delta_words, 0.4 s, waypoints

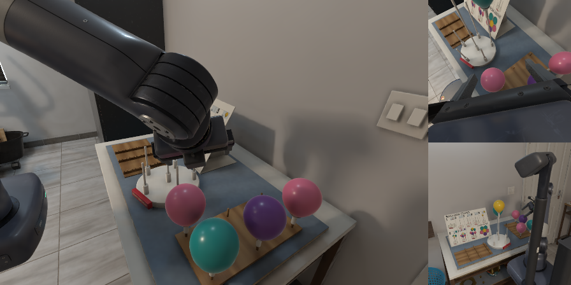R -24 213 369, 6 70 71, 97 -19 12, 110. Base. Camera 1340, 2 45 90, 100 -5 0

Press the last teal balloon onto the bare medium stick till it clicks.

R right 6 down 62 near 119 tipaway 3 cw 25 tipleft 8 B500500500
